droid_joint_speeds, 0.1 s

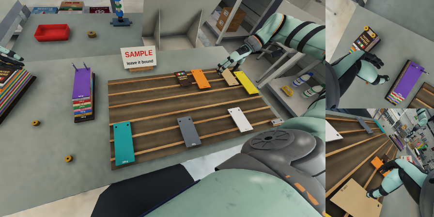R joints 33 104 -37 77 -64 98 51, 413 -517 69, 0 1 -100, 16 99 1, 65, tips 12 0 104, 18 78 105, 3 79 105. L joints 126 56 -125 65 -62 83 -123, 623 216 148, -22 -69 -69, -36 -60 72, 30, tips 13 -18 104, 20 -60 106, 5 -61 105. Torso joints 176. Base. Head -26 49. Camera 171 -35 425, 42 -29 -86, -42 -90 9

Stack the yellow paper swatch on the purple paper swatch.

[-0.06, -0.14, -0.18, -0.83, -0.28, 0.65, -0.94, 0.19, 0.000, 0.000, 0.000, 0.000, 0.000, 0.000, 0.000, 0.000, 0.000, 0.00, 0.00, 0.00, 0.00, 0.00, 0.00, 0.00, 0.63, 0.000, 0.000, 0.000, 0.000, 0.000, 0.000, 0.000, 0.000, 0.000, 0.000, 0.000, 0.000, 0.00, 0.00, 0.00]
